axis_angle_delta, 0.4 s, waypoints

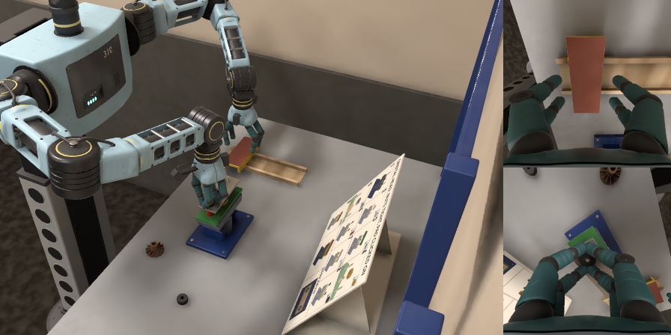R 447 -54 157, 0 0 -100, -84 55 0, 0, tips 19 -7 131, 19 4 130, -19 6 131, -19 -6 130. L 365 297 73, 0 0 -100, 100 -2 0, 70, tips 19 43 131, 19 -43 131, -19 -43 131, -19 43 131. Base. Camera 937 -879 1035, -32 71 -63, 90 43 1

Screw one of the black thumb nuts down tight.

right position: -0.2 0.0 1.7; rotation: -0.01 0.01 1.00 8.2; gripper: 1.0; thumb: 0.0 -1.3 0.0; index: 0.0 1.5 0.1; middle: 0.0 1.3 0.0; ring: 0.0 -1.4 0.1
left position: 0.0 0.0 0.0; gripper: 7.0; index: 0.0 0.0 0.0; middle: 0.0 -0.1 0.0; ring: 0.0 0.1 0.0
base: 0.0 0.0 0.0
